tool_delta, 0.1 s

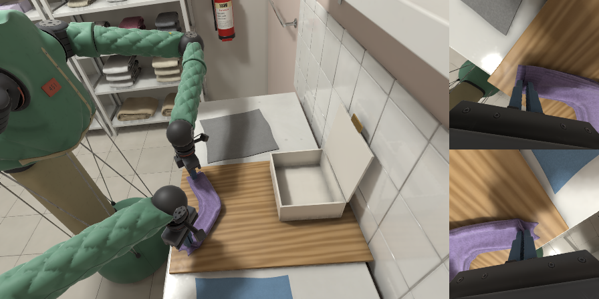R -197 725 365, 0 100 0, -42 1 -91, 3. L -204 723 630, 0 100 0, 48 0 -88, 9. Camera 750, -8 69 72, 99 12 0

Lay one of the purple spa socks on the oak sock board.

R500505500500500500521 L500496499499501499516
